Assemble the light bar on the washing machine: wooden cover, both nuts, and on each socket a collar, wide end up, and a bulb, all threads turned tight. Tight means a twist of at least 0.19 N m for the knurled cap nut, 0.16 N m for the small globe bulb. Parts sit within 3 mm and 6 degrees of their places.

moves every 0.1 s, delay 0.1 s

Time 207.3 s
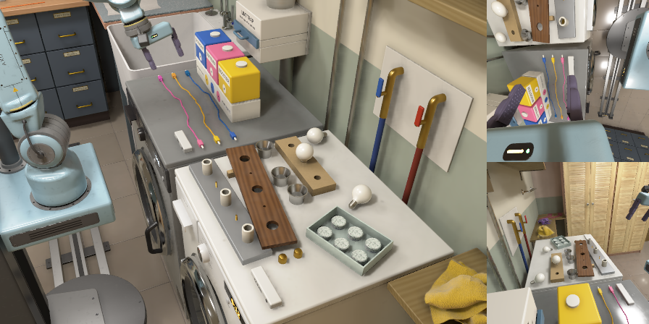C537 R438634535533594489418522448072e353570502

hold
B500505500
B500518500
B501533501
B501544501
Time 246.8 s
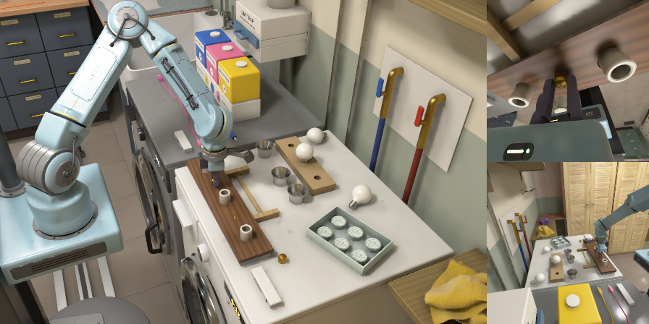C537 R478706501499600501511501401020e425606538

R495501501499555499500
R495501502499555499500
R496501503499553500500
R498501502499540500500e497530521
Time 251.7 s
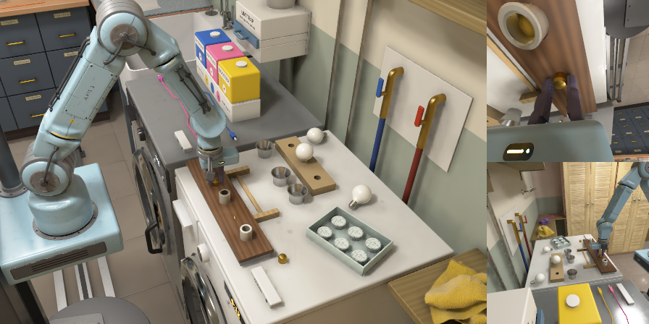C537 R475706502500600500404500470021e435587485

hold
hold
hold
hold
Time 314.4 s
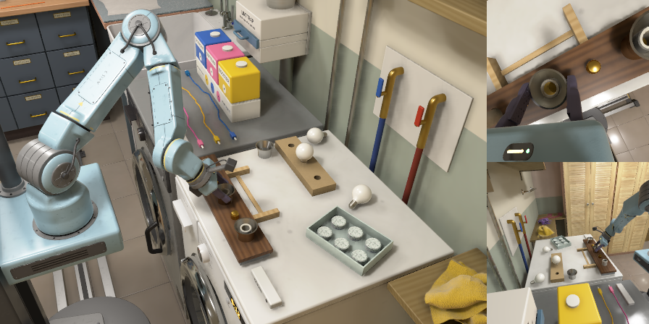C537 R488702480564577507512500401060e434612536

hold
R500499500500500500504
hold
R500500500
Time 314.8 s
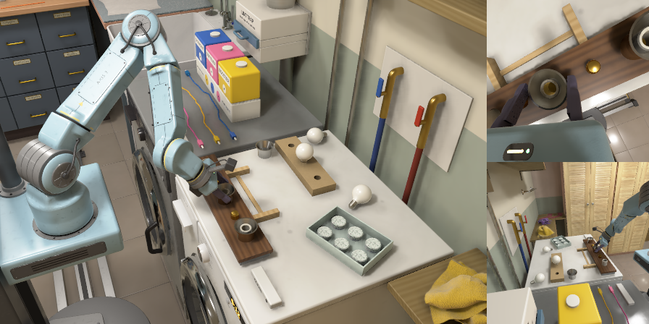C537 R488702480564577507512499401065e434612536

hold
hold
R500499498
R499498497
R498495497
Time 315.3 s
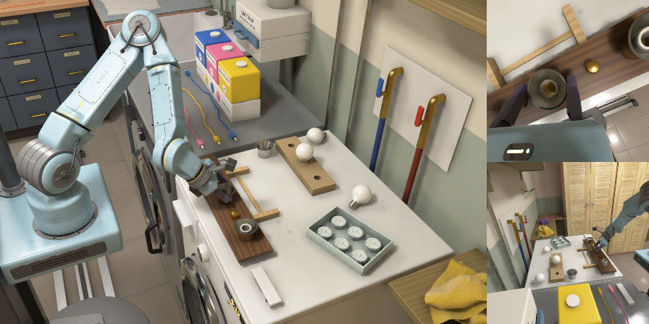C537 R488702480564577507512499401065e434612536

R497491499500500500503
R496486502500499501500
R497484506500497501500
R508490519500492501500
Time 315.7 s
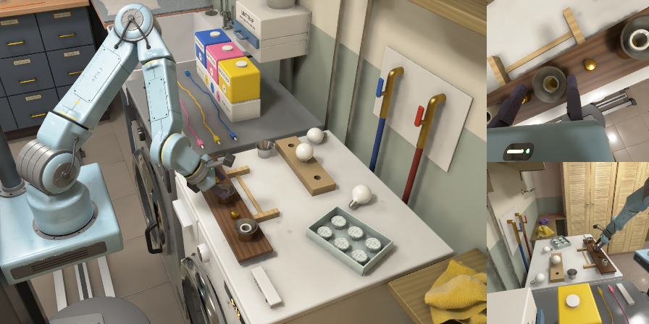C537 R486697480563577508513499401068e431607534

R519499533499485503500
R528505547499480503500
R532506554500476503500
R534507558500475502500e507510505
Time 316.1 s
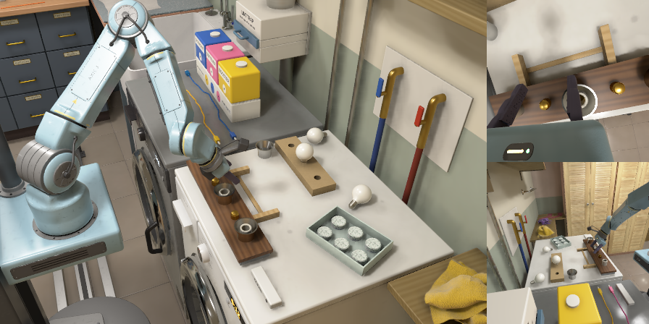C537 R495697496557579521536499407068e427605535

R534507559501474501500e511514505
R533507560502474500500
R533506560503474499500
R530505556503477498500
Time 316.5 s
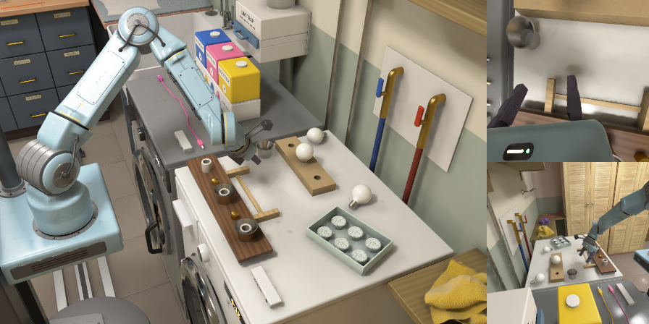C537 R509699522544580542568500427068e431610537

R525505550503479497500
R517503533502486498500
R509501517502493499500
R503500507501497499500
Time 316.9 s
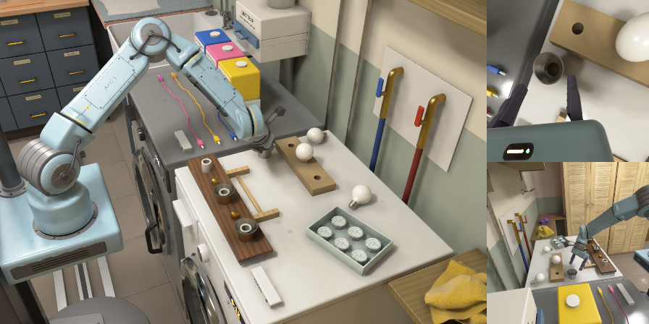C537 R518701540534577554585500447068e438616537

hold
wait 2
R501501500
R502504502
R503508506
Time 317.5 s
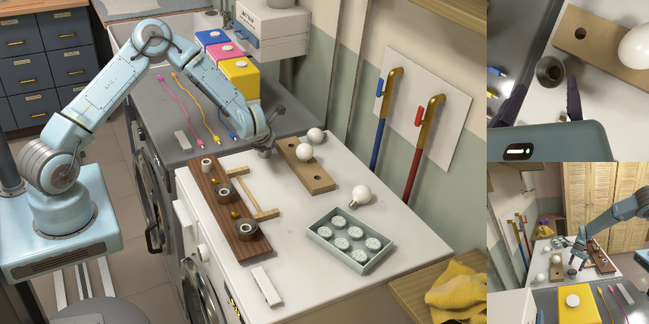C537 R519701541534577555586499448068e438617537

R504512510e503514508
R505514512e504516509
R505514511e504514507
R503510507e503509504
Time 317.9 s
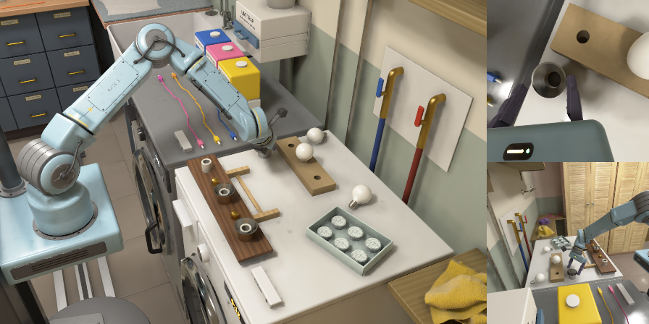C537 R520706545533577555586500448068e440622540

R501506504e502506502
R501501502e501502501
Re501501500
hold
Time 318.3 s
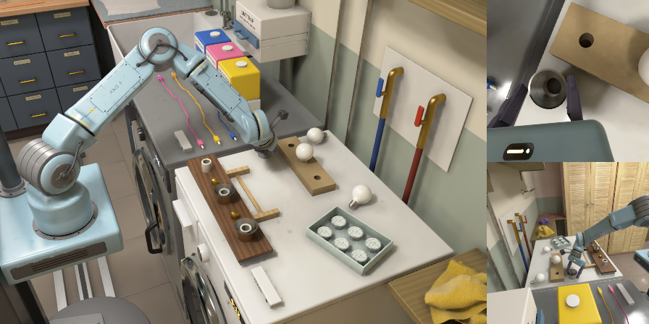C537 R521709547534577555586500448068e440625541

R500500500500500501486
R500500500
hold
hold
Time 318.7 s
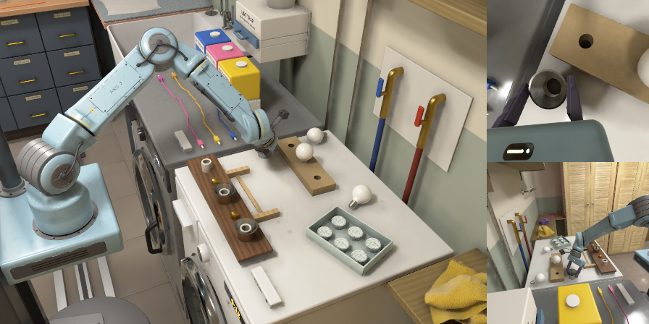C537 R521709547533577555586500448057e440625541

R500500500500500500495
hold
hold
R500497500
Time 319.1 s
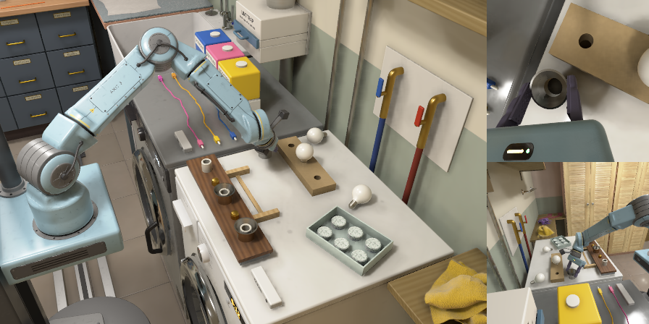C537 R521709547533577555586500448056e440625541

R499492499
R498486499
R496483498
R488485492
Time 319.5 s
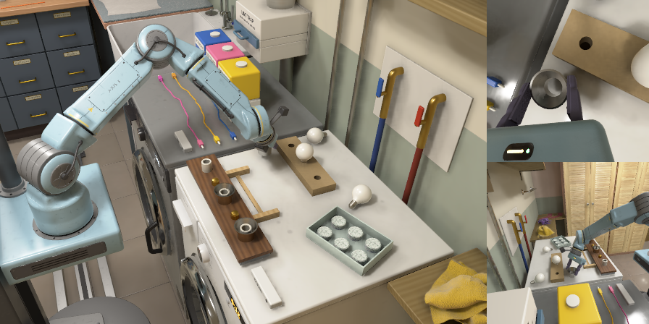C537 R521704547533577555586500448056e439622540

R478487485
R466489478500501500500e482475494
R459488474e479472493
R455487473500501500500
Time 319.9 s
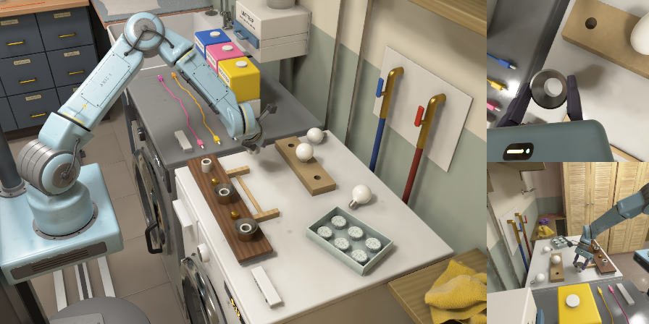C537 R510699539534577555585500447056e434613538

R454487471500501500500
R454487471
R455487472500501501500
R459488475
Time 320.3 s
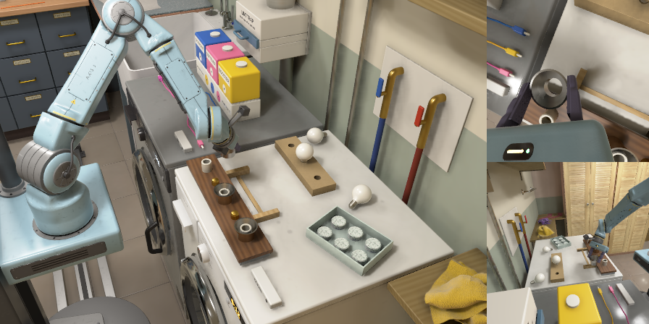C537 R490693526535576554584500446056e424600531

R466490478500501500500
R477494485
R488497493e493495496
hold
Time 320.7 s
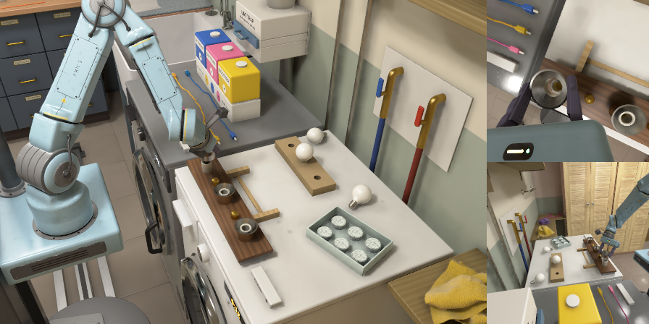C537 R478690518536576554584500445056e417590523

hold
R500500499
hold
R500500500
R500502501
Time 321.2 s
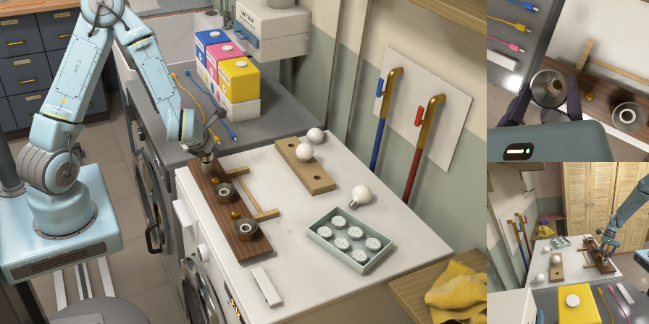C537 R477690518535576554584500445056e416590523

R501506501
R501509500
R501511500499500501500
R500513500
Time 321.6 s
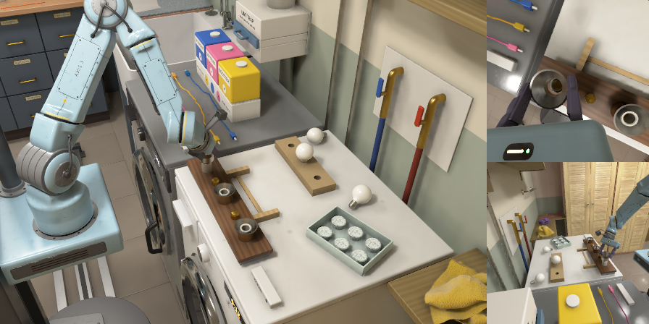C537 R478692518536576554584500445056e418592524

R500514500
R500515500
R499515500
R500511500
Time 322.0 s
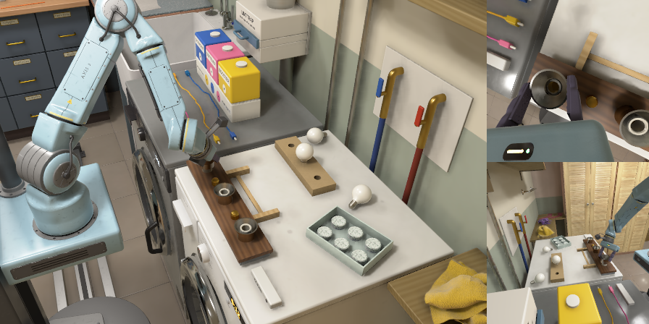C537 R478698518535577553584500445056e423596527

R500507500
hold
hold
R500501500500500500510
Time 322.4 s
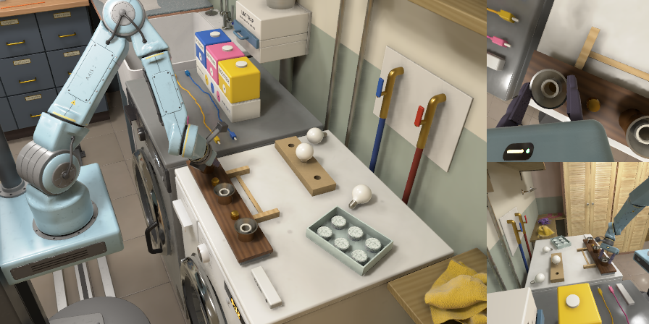C537 R478701518535577553584500445056e426599529

R500501500500500500509
hold
hold
hold
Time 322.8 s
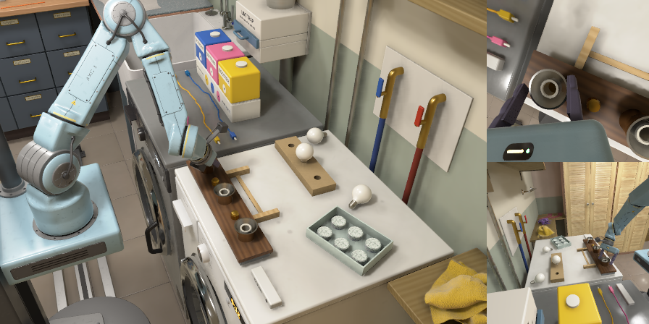C537 R478702518535577553584500445066e426599529

R501499499
R502497497
R501494496
R499491496
R498486495500501499500
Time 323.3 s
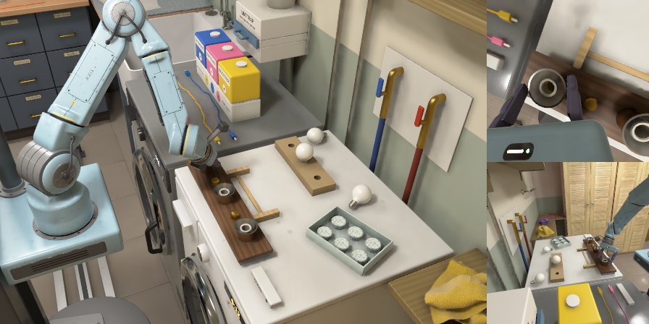C537 R478700517535577553584500445066e426598528

R502483494500502497500
R516486491499506491500
R532492487498510485500
R545494485498514481500e512522520
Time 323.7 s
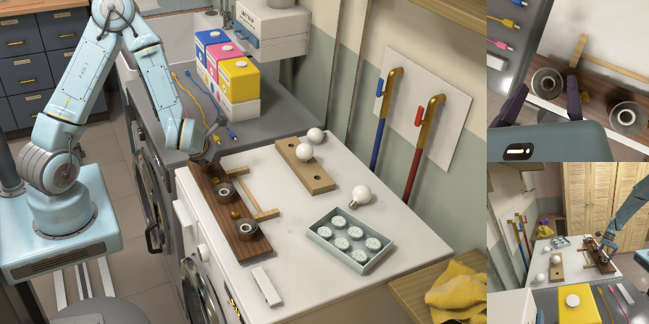C537 R480694514542575551581495442066e422594525

R552494482499516478500e518531525
R555495482499516479500e521536525
R556496481500516481500
R556497481500514485500
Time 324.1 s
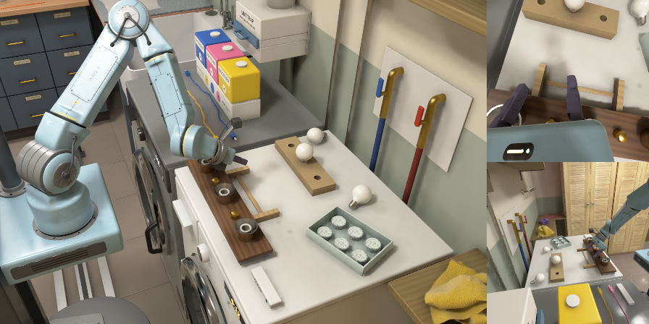C537 R501692507571559538562473426066e429605534

R556498482500512489500
R556499483501510494500
R556501484501508499500
R558501483500506505500
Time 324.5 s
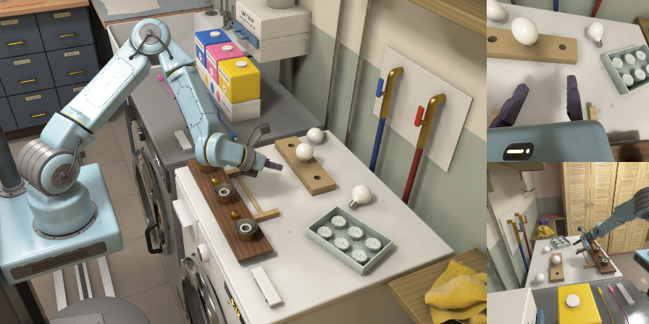C537 R526691500586546524542465416066e439619537

R557502484500504509500
R552502486500502512500e528503466
R547503488500500514500e527504464
R542502489499499514500e526510467
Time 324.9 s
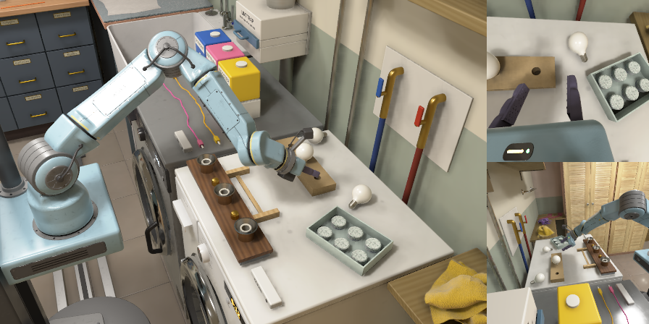C537 R550691494581556519541470414066e452622526

R538501489499499514500e525521475
R533502492499499513500e524525478
R531502493499498513500e524526473
R528502492499498512500e523527471
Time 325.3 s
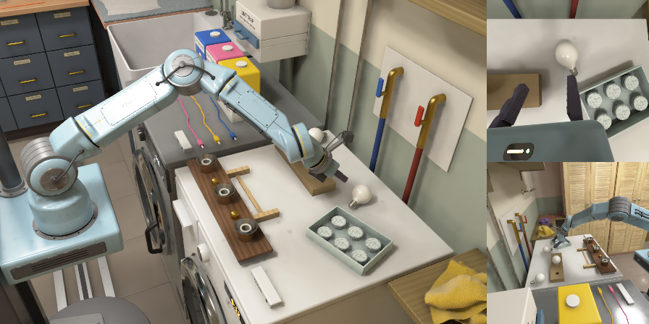C537 R566692490567571519548477415066e463630514

R522503493499499510500
R520503495499499509500
R518505496499498508500
R512513496499499506500
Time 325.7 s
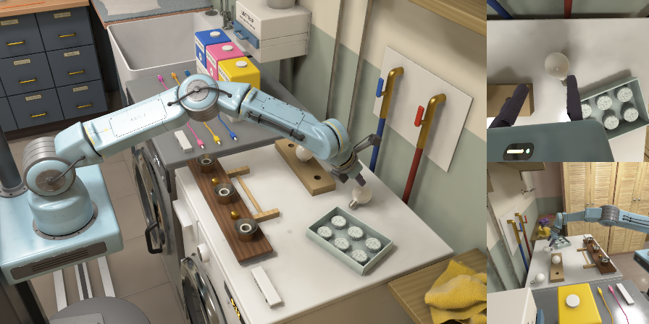C537 R577693488554582519553484417066e472642502

R505519499
R502518501
R501512501
R500505500
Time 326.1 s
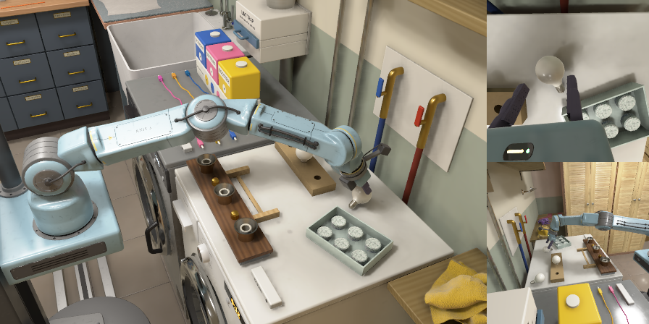C537 R580700487550585518554486417066e476650496

R500502500
hold
hold
R501501501
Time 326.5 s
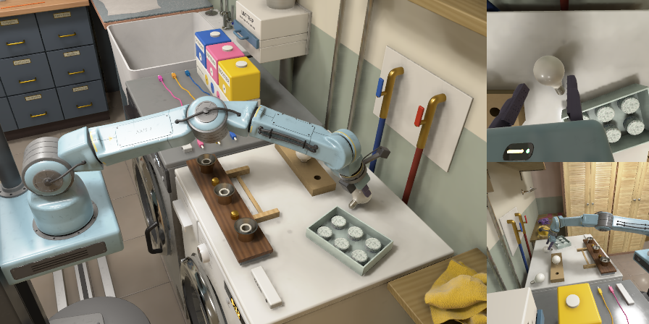C537 R580701487550585518554486417066e476651496

R502503501
R505510503
R507515505
R508518506
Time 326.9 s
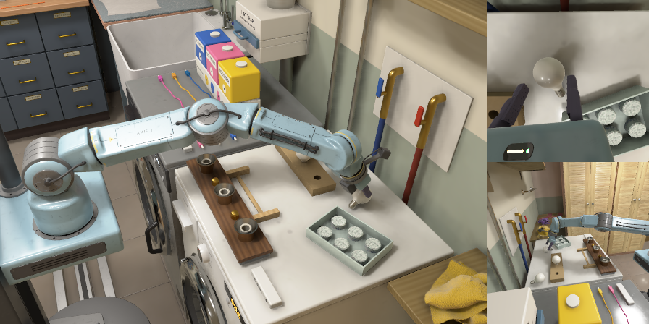C537 R581703488550585518554486417066e477653495

R508516505501499500500
R506512504
R503507502500500500484
hold
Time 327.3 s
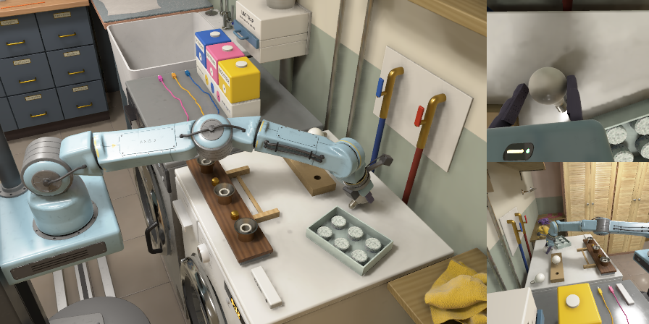C537 R584710490549585519555487418066e478661490

hold
hold
R500500500500500500495
hold
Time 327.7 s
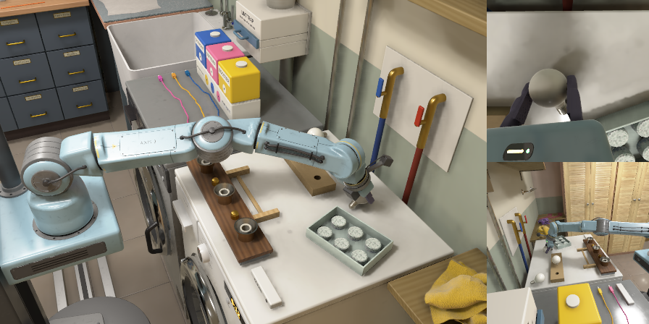C537 R585710490550585519555486417052e479661490

hold
R500496500
R500491500
R500483500
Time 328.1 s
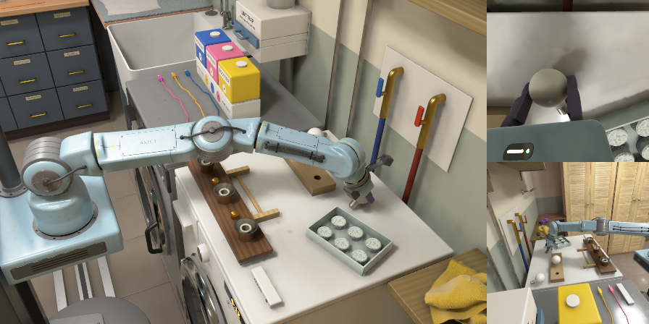C537 R585709490550585519555486417052e479661490

R498477499501500500500
R494480496502500498500
R488487494504500496500
R486492494504500495500
